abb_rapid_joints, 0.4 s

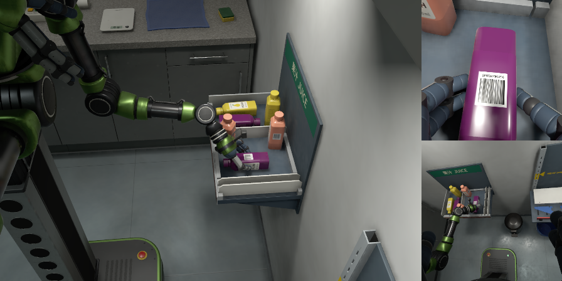R joints 89 90 139 -26 74 -24, 218 -250 1704, 63 20 -75, 11 -98 -17, 126, tips 0 -75 146, 12 74 147, -12 74 147. L joints -7 2 82 48 -52 63, 612 98 952, 64 -1 -77, -1 -100 0, 44, tips 0 30 144, 12 -31 146, -12 -31 146. Torso joints 823. Base. Camera 400 -858 2090, 6 68 -73, 100 -9 0
T_ROB_R: MoveAbsJ [89.0,90.5,138.6,-26.3,73.6,-24.2], vmax, fine, tool0;
T_ROB_R: g_MoveTo 126.1;
T_ROB_R: Set_thumb [0.0,-74.8,145.6];
T_ROB_R: Set_index [11.5,73.6,146.7];
T_ROB_R: Set_middle [-11.5,73.6,146.7];
T_ROB_L: MoveAbsJ [-7.3,2.4,82.4,47.6,-51.9,62.6], vmax, fine, tool0;
T_ROB_L: g_MoveTo 44.3;
T_ROB_L: Set_thumb [0.0,30.0,144.1];
T_ROB_L: Set_index [11.5,-31.3,146.2];
T_ROB_L: Set_middle [-11.5,-31.4,146.1];
Set_torso [823.2];
Set_base [0.0,0.0,0.0];

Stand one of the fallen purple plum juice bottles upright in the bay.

T_ROB_R: MoveAbsJ [89.1,90.4,138.6,-26.2,73.6,-24.3], vmax, fine, tool0;
T_ROB_L: MoveAbsJ [-7.9,2.9,85.7,42.5,-56.3,66.0], vmax, fine, tool0;
T_ROB_L: g_MoveTo 29.5;
T_ROB_L: Set_thumb [0.0,5.8,135.9];
T_ROB_L: Set_index [11.5,-9.6,140.2];
T_ROB_L: Set_middle [-11.5,-9.7,140.2];
